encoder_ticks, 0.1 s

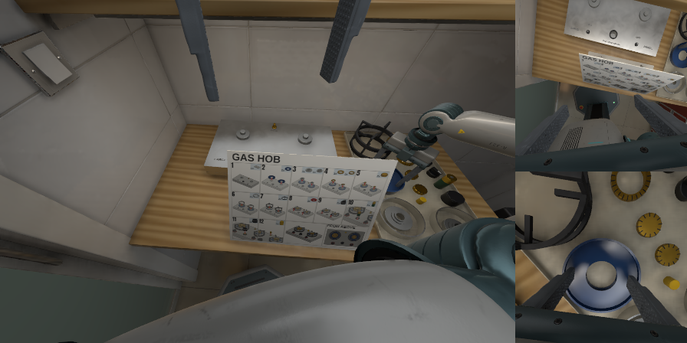R joints 90 98 -104 113 -96 77 -99, 369 -612 35, 0 0 -100, -91 -42 0, 102. L joints 130 2 -69 99 -46 101 -71, 310 -95 495, -1 -1 -100, 0 -100 1, 128. Torso joints 667. Base. Camera 125 -24 584, 58 -16 -80, -27 -96 0
3073,3160,863,3338,955,2926,925,102,3527,2074,1263,3175,1524,3193,1241,128,667,0,0,2048

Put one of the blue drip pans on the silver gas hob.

3070,3159,861,3336,955,2923,925,122,3527,2074,1263,3175,1525,3193,1241,128,667,0,0,2048
